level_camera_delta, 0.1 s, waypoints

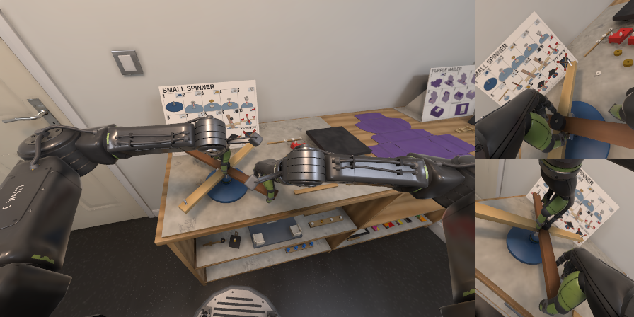R 79 417 302, 0 100 0, -33 -1 94, 50, tips 15 3 125, 15 91 126, 6 44 74, -10 40 66, -21 39 60. L -45 394 384, 1 100 0, 3 0 -100, 26, tips 15 -18 124, 15 -75 126, 6 -44 74, -10 -40 66, -21 -39 59. Base. Head 3 44. Camera 516, 0 69 72, 100 0 0

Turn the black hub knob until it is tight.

R499500500499501500500t500499499i500500499m500500500r500500500l500500500 L500500500500500500501t499501500i500499500m500500501r500499499l500500499 B500499500 E504500
